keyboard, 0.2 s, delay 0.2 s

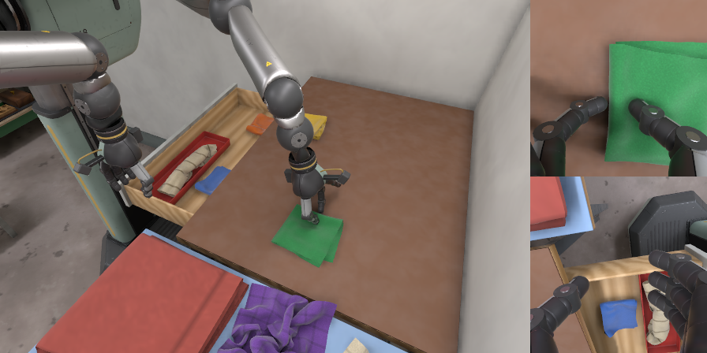R -316 529 516, -1 100 0, -85 -1 53, 60, tips 0 -39 145, 23 38 147, 0 38 147, -23 38 146. L 120 611 492, 28 95 -14, -44 -1 -90, 21, tips 0 19 144, 23 -102 129, 0 -19 146, -23 -103 129. Base. Camera 1429, -1 70 71, 100 2 0

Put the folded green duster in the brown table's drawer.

L> x12 thumb 0 -3 0 middle 0 3 0
